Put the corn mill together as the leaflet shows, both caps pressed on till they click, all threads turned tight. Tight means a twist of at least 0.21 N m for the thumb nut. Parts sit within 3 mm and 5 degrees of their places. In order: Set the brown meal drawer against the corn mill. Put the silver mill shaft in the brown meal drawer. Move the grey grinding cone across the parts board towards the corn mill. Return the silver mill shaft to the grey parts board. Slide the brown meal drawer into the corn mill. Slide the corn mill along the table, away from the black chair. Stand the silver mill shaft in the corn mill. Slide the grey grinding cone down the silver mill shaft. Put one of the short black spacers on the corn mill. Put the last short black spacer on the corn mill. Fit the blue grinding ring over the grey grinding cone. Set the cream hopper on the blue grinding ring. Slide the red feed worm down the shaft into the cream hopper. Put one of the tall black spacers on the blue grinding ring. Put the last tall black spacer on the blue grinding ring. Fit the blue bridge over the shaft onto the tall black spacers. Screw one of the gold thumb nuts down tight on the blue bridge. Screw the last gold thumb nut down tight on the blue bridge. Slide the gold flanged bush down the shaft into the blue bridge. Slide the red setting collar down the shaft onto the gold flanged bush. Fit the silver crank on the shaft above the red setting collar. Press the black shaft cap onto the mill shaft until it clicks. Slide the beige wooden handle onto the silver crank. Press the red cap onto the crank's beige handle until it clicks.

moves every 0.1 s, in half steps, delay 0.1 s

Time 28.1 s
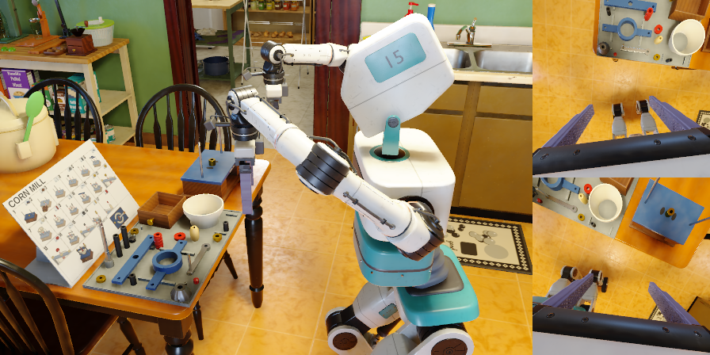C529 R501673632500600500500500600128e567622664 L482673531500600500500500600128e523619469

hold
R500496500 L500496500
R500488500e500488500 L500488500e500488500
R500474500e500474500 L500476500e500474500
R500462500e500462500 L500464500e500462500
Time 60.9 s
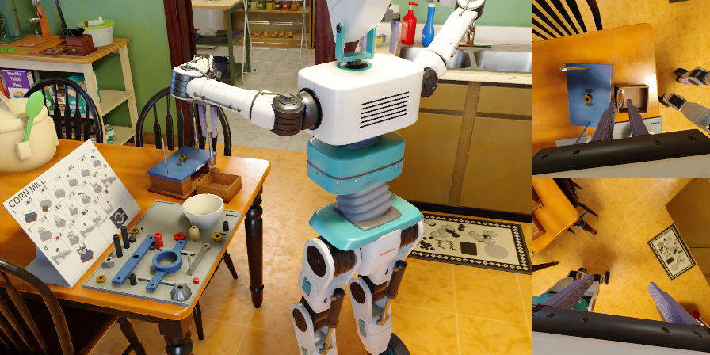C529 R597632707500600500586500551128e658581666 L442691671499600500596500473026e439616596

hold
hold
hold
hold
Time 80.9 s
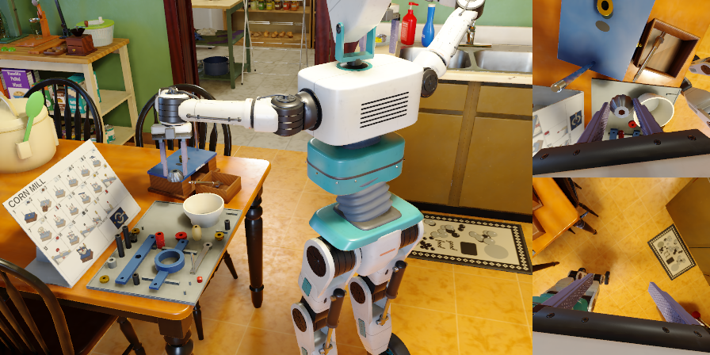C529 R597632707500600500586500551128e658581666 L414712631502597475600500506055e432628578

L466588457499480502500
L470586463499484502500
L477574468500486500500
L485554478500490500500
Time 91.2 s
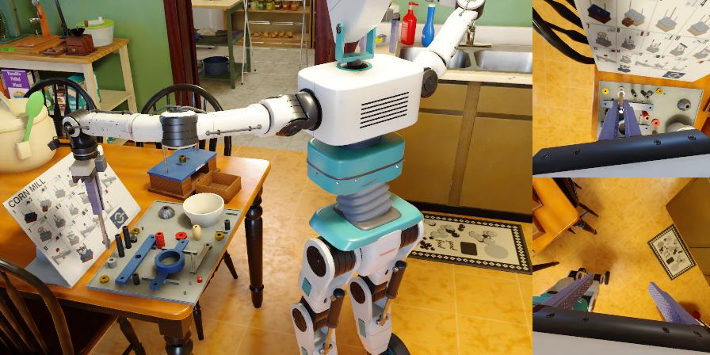C529 R597632707500600500586500551128e658581666 L376692549500600501500499600011e445618520

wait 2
L504522502497500501500
L505544502
L504550502
L500540500
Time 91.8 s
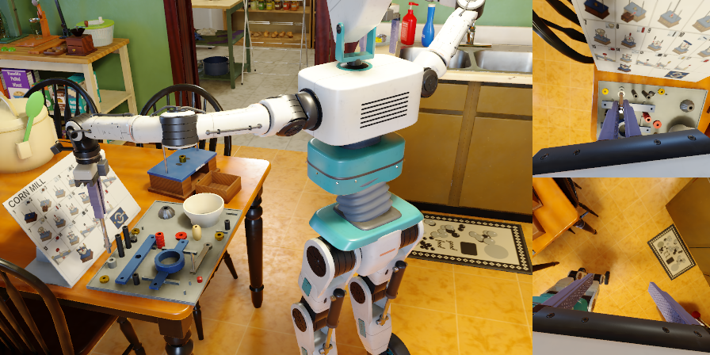C529 R597632707500600500586500551128e658581666 L377697550500600499500501600011e445618520

L500528500
L502520501
L502510501499500502500
L500502500
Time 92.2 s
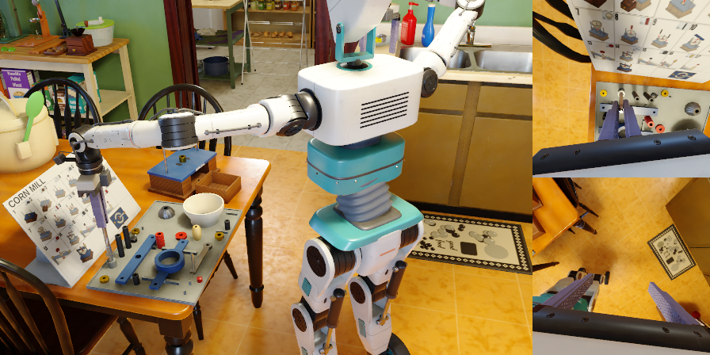C529 R597632707500600500586500551128e658581666 L377704550500600500500500600011e444619521

hold
hold
L500510500
L500520500
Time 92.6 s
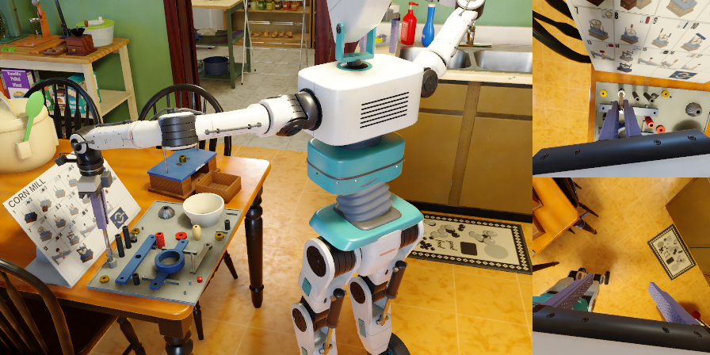C529 R597632707500600500586500551128e658581666 L377704550499600499500501600011e444619521

L500520500
L500514500
hold
hold
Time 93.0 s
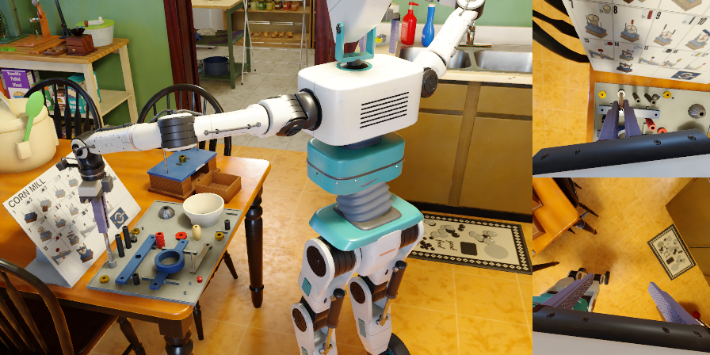C529 R597632707500600500586500551128e658581666 L377708550499600499500501600011e444620522

hold
hold
hold
L500502500500500500519
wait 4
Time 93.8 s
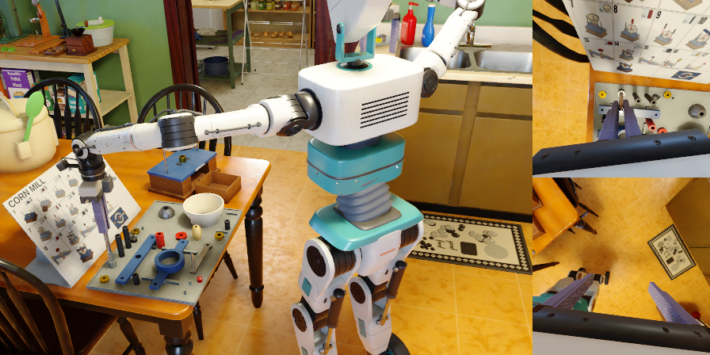C529 R597632707500600500586500551128e658581666 L377708550499600499500501600011e444620522

hold
hold
hold
hold
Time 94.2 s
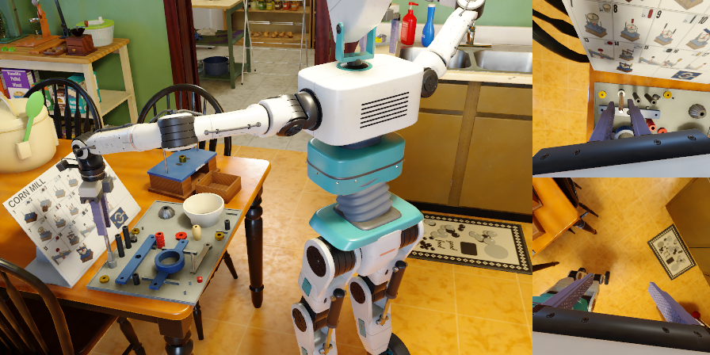C529 R597632707500600500586500551128e658581666 L377709550499600499500501600030e444620522

hold
hold
L500476500
L501450503
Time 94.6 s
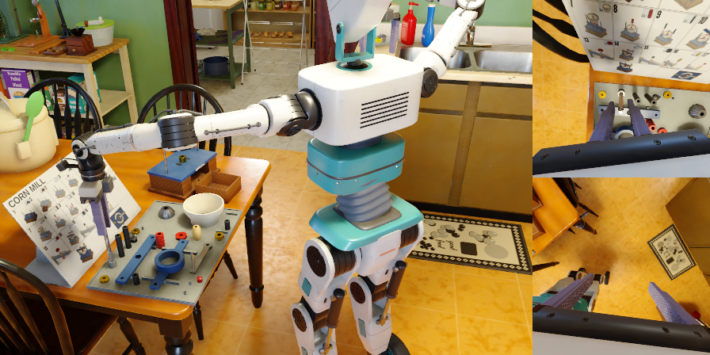C529 R597632707500600500586500551128e658581666 L377709550499600499500501600030e444620522

L510432517500494500500
L521434537501490498494
L533460560501484498500
L544494580500478500500
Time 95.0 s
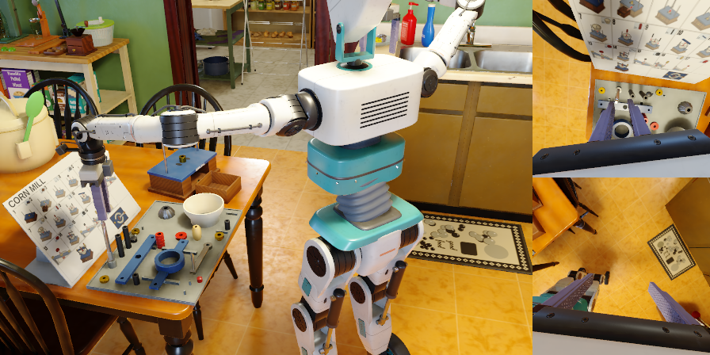C529 R597632707500600500586500551128e657581666 L379696554499600499496501600030e445617520

L548514591500474500500
L549520593501472498500
L551522594501470498500
L551522594501470498500
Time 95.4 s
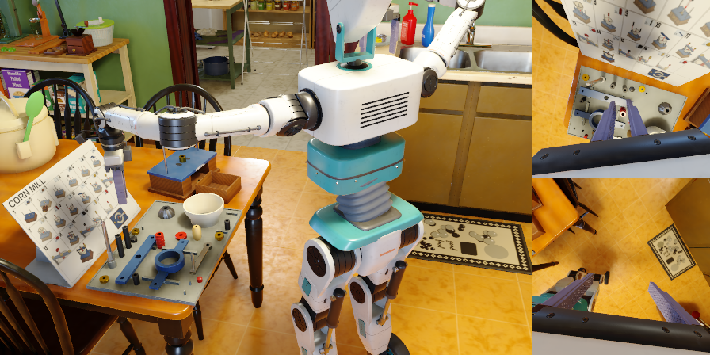C529 R597632707500600500586500551128e657581666 L389697572499600499478501598024e443620522

L552522595503470499500
L552522597503470499500
L552522597500472500500
L552522597500472500500
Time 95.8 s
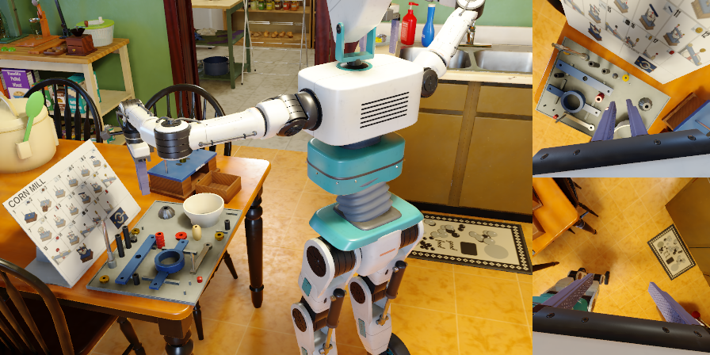C529 R597632707500600500586500551128e657581666 L400701593500600499457501590024e439630530

L552522597502470501500
L552522597502470501500e487554569
L552522595501472498500e491548577
L551522594501472498500
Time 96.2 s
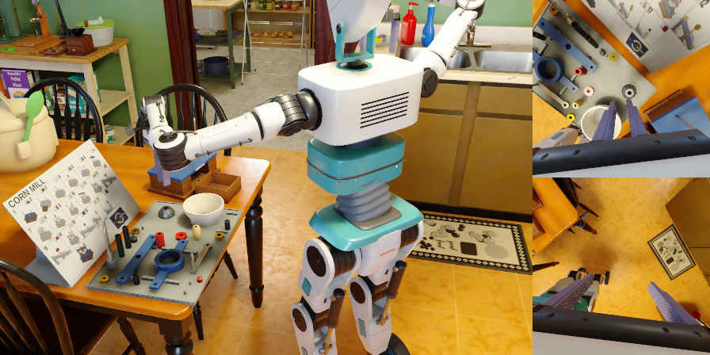C529 R597632707500600500586500551128e657581666 L411706614500600499438500578024e435644544

L550524596502472501500
L552522597502472501500
L552522595500472500500
L552522597500472500500
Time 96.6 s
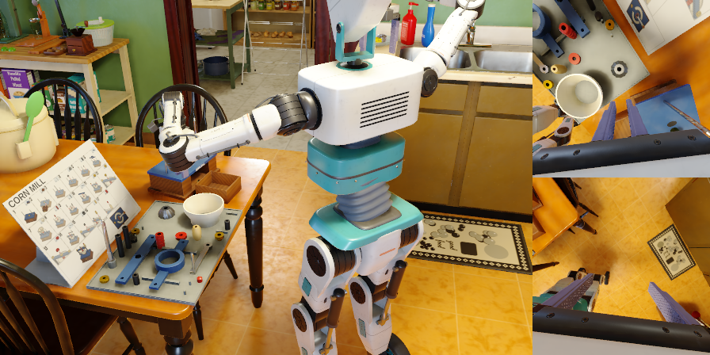C529 R597632707500600500586500551128e658581666 L422711635500600499423501564024e435654562

L550522591502472501500
L546520585502474501500
L535514565502480501500
L525512543502488501500
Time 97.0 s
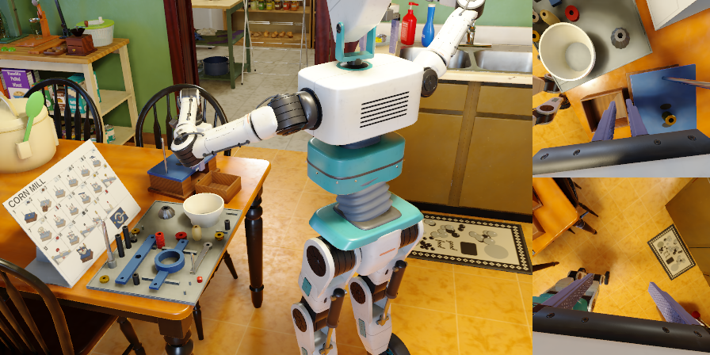C529 R597632707500600500586500551128e658581666 L432716655500600499411501546024e440660582

L510506522502494501500
hold
hold
hold
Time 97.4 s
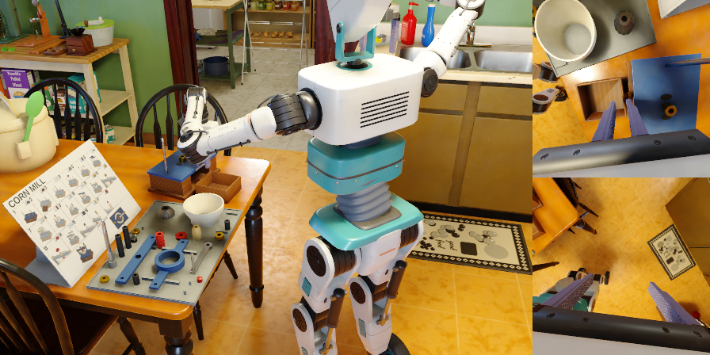C529 R597632707500600500586500551128e658581666 L435717661500600500409500540024e442661588

hold
L500516500
L500532500
L500540500e502508496
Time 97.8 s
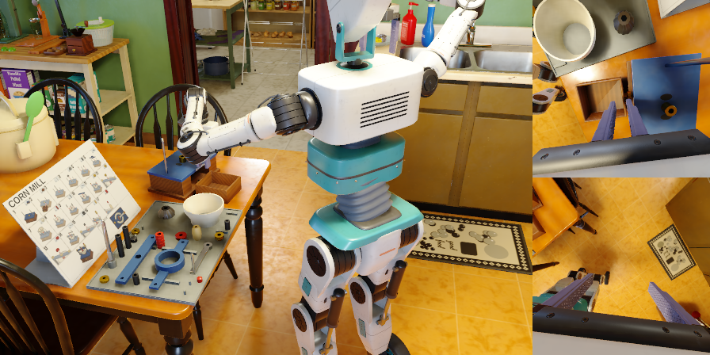C529 R597632707500600500586500551128e658581666 L435718661500600500409500541024e442662587

L500542500
L499542497
L501540498
L500532500
